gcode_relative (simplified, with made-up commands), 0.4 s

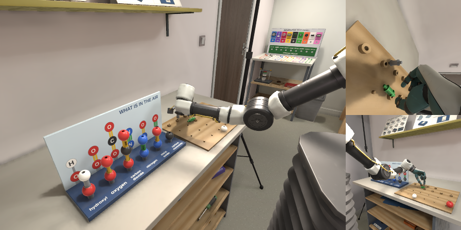R 541 -485 66, -40 -41 -82, 72 -69 0, 15, tips 15 25 124, 15 68 125, 6 43 75, -10 40 66, -22 39 60. Base. Camera 338 390 520, 29 -84 -46, -95 -32 -2

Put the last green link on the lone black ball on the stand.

G91 G1 X-1.0 Y-0.8 Z-19.4 A0.1 B0.1 C1.2 S15.6
